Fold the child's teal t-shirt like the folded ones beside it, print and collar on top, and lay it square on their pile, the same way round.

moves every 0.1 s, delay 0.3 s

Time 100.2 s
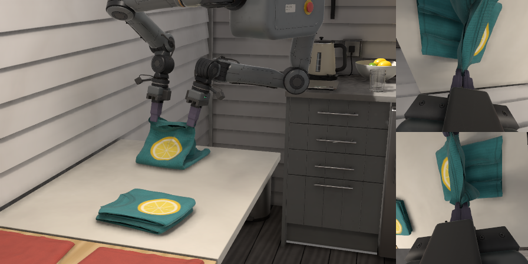C516 R495632731472596490539521590005e593592748 L459631748483597485458479412006e441520710

R505511510495499499500 L505512510496499501500
R504512509495500499500 L505513509496499501500
R504514509495500499500 L505514509496500501500
R505515509495499499500e495499496 L504514509496500501500
R505515508495499499500e493499500 L504515508496500501500
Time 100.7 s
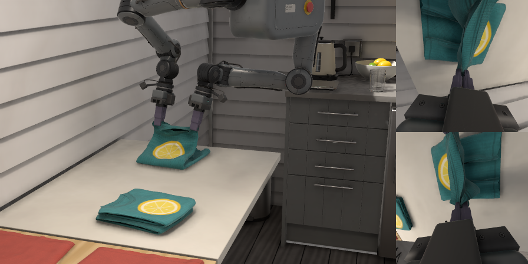C516 R497637737474595480538529588005e594591741 L462638753482596477459471413006e450526720

R503515508495500498500e492500504 L503515508496500501500
R503515507495500498500e492500507 L504515507496500500500
R503515507495500499500 L503516506496500500500
R503516506495500499500 L503516506496500501500
R503516505495500498500 L503516505496500501500
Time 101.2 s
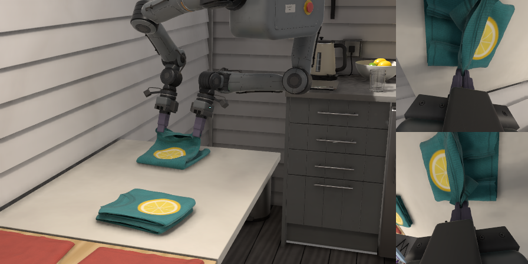C516 R499646741477593471539536585005e591591742 L464646758481593469460464416006e460534729

R503516505495500498500 L502517505497500501500
R502516504495500499500 L502517504497500500500
R502514503496500499500 L502513503497500500500
R501507502
L499501500
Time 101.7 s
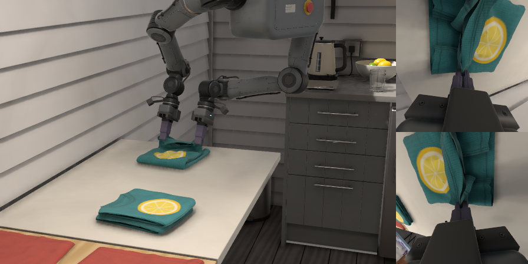C516 R501655744480591463539542582005e589591745 L466655761480591463460458418006e474543735

hold
hold
hold
L500500500
hold
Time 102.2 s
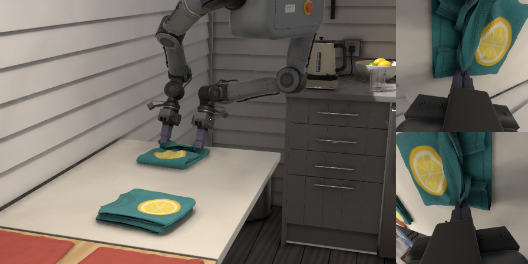C516 R501657745480590461540544581005e588591746 L466657762481590461460456419006e478545735

R501501501 L501501501
R501502502501500499500 L501502502
R502502503 L502502503501500499500
R502502504501500499500 L502502504502500499500
R502503504 L501502505
R502503503501500500500 L502503504501500499500
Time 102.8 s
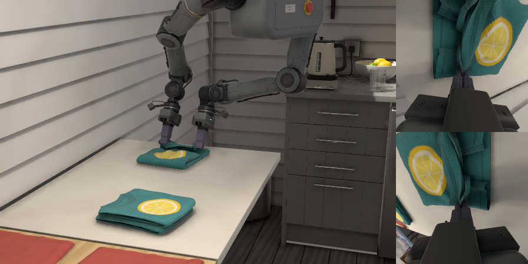C516 R502658746481590462540543581005e588592747 L466658762481590461460457419006e479546736

R502502502501500500500 L502502503
L501501500501500500500
R500500500 L500500500
hold
hold
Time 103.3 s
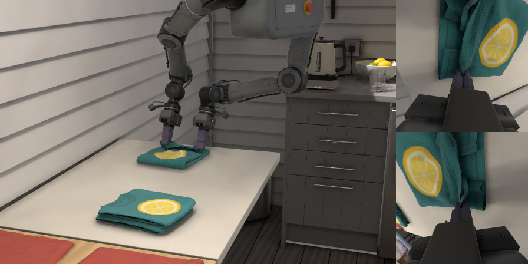C516 R502659747482591463540541582005e589592748 L467659764482591463460459418006e479546736

R500500500500500500540 L500500500500500500540
R500500500500500500540 L500500500500500500540
R500500500500500500540 L500500500500500500540
R500500500500500500540 L500500500500500500540
R500500500500500500540 L500500500500500500540
R500500500500500500539 L500500500500500500540
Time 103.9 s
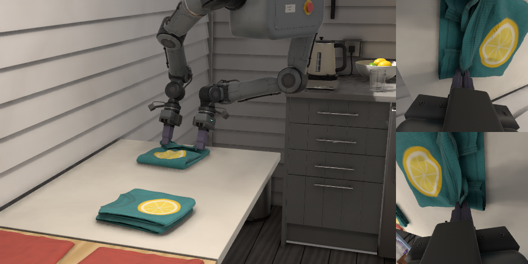C516 R502659747482591463540541582010e589592748 L467659764482592464460460418006e479546736

L500500500500500500534
hold
hold
hold
hold
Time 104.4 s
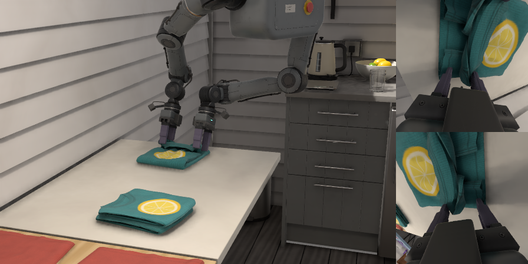C516 R502659747482591463540541582070e590592748 L467659764482592464460460418056e479546736

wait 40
R500500500503500499500 L499500499502500499500
R500499499506500497500 L499499499505500497500
R499498498509500495500 L498498499509500496500
R498497499512500494500 L498498499512500494500
R499497499513500493500 L499497499513500493500
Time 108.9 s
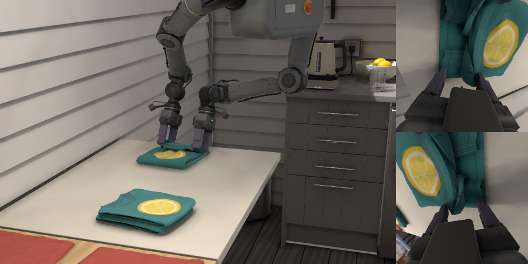C516 R503659748483593466541538583070e590592749 L467659764483592466459462417070e474544734

R499497498513500493500 L500496499514500493500
R499497498514500493500 L500496499514500493500
R500497499514500494500 L499497498513500493500e471491469
R500497499512500495500 L499497499512500494500
R500497500510500495500 L500497499510500495500
